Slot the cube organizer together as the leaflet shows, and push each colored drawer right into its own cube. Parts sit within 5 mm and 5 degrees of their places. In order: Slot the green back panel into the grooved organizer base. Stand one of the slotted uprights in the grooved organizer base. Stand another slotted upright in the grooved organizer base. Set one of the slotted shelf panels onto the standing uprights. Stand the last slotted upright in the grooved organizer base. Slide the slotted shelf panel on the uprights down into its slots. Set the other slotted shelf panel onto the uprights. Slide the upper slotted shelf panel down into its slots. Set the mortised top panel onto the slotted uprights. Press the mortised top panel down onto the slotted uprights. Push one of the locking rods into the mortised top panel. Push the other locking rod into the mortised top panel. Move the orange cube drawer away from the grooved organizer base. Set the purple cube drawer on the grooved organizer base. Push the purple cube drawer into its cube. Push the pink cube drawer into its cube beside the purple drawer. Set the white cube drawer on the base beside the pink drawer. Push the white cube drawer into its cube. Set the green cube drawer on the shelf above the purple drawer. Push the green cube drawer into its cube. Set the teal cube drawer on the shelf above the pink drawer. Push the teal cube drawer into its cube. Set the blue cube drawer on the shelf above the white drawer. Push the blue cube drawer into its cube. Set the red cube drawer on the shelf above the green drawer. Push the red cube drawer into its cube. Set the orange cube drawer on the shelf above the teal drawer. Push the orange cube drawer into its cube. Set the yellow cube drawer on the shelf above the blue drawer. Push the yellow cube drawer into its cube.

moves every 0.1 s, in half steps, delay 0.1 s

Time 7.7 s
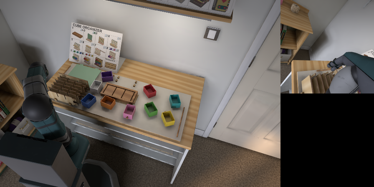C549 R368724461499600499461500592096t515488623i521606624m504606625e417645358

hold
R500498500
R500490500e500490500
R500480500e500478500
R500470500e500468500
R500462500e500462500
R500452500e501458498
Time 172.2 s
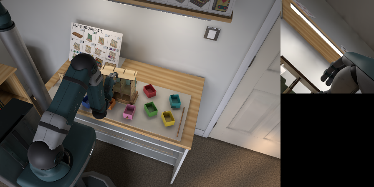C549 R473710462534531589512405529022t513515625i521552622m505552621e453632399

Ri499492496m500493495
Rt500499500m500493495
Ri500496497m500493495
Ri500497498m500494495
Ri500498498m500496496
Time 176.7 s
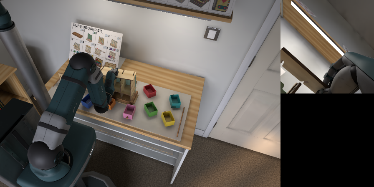C549 R474708470533531589511405529000t514523625i520536606m505538603e452631399

hold
R501500493m500496498
R505496458498504503500
R510496422495506506500
R516506414495508506500
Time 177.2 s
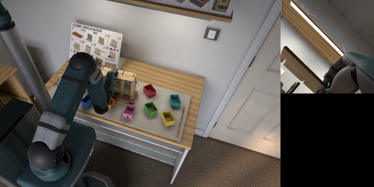C549 R475707464534533588513405530000t514522625i520535606m505536603e453628397

R521526428496508505500
R526554454496508505500
R531578473495508504500
R537590485495508504500
R533588490495508504500
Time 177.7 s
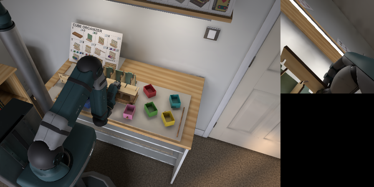C549 R481720450539538584519408533000t514522625i520535606m505536603e461640399

R522558494
R508520496497502500500
hold
hold
B499500500
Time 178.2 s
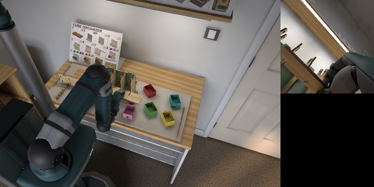C549 R485730449541540582521409534000t514522625i520535606m505536603e464646400

B490500500
B476500501
B462500501
B458500502
B463500501
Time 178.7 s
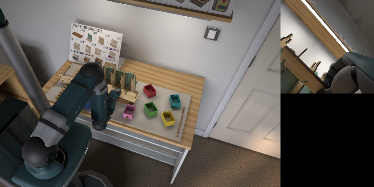C549 R474730453541540582521409535000t514522625i520535606m505536603e451646405

R504500498 B477500501
hold
hold
hold
hold
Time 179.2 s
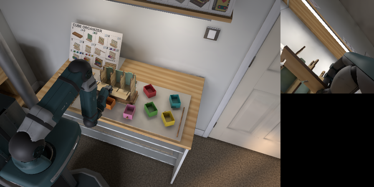C549 R466730456541540582521409534000t514522625i520535606m505536603e445646407

hold
hold
hold
hold
hold
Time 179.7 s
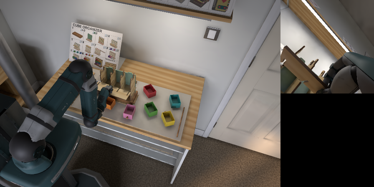C549 R466730456541540582521409535000t514522625i520535606m505536603e445646407

B502500500
B508500500
B511500500
B508500500
hold
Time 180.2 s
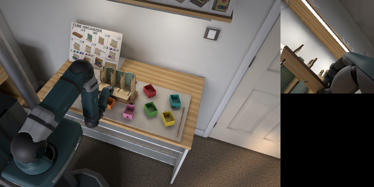C549 R469730455541540582521409534000t514522625i520535606m505536603e448646406

hold
hold
hold
hold
hold
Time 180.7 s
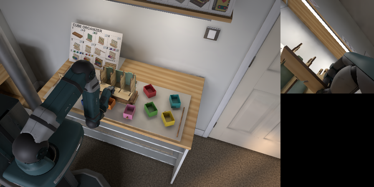C549 R469730455541540582521409535000t514522625i520535606m505536603e448646406

R488498503498498496500
R479498507496498492500
R484498505496498492500
hold
hold
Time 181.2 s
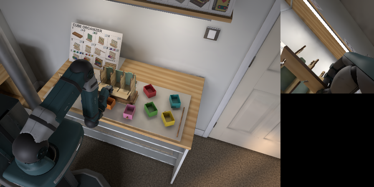C549 R466730456542540581517409537000t514522625i520535606m505536603e446646407

hold
R501500508503500500500
R503502515506500499500
R507504518507500498500
R507504518
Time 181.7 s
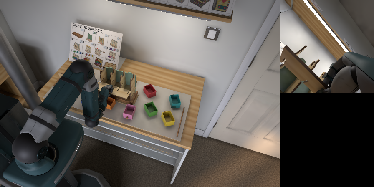C549 R467730457541539582516408535000t514522625i520535606m505536603e446647407

R508504522506500499500
R509506525507500498500
R509506527508500496500
R508504526508498496500
R505504516506500499500
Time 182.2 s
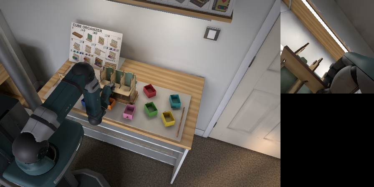C549 R470731464542532585513405529000t514522625i520535606m505536603e446653408

R502500504503500500500
hold
hold
R502500504
R504502508503500500500
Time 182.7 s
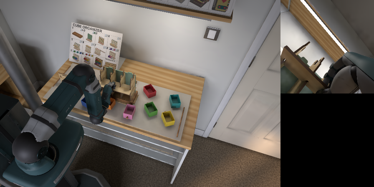C549 R470731466542530586513405527000t514522625i520535606m505536603e447654409

R504502511
R504502511504500498500
R505500514504500498500
R506500515506500499500
R507502518507500498500
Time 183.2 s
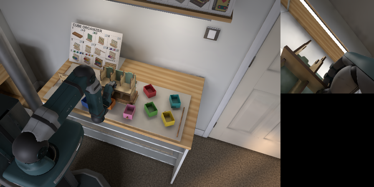C549 R471732469542527587512404524000t514522625i520535606m505536603e447657409

R507502521507500498500
R507500521504500498500
R507500521504500498500
R505500519
R505500516
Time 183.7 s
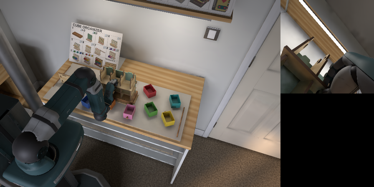C549 R473732474542522588510402519000t514522625i520535606m505536603e447660410

hold
hold
hold
Rt499490500i500499500m500499500
Rt499488500i500499500m500499500
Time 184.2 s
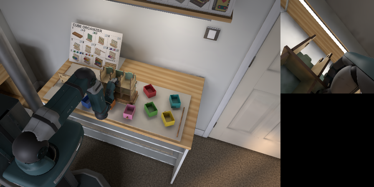C549 R474732476542522588509402520000t514521625i520535606m505536603e447660410

R500500500t498487500i500501500m500501500
Rt499494500i500501500m500501500
Rt500502500
Rt501505500
hold
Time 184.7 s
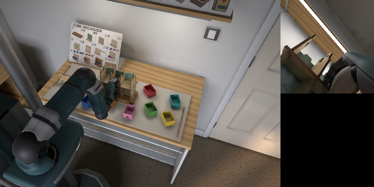C549 R474732476542522588510402520009t513512625i520536606m505536603e447660410

Rt500503500
hold
Rt500501500
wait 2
R493498479498500503500
R486496459491500505500
R478496450480500510500
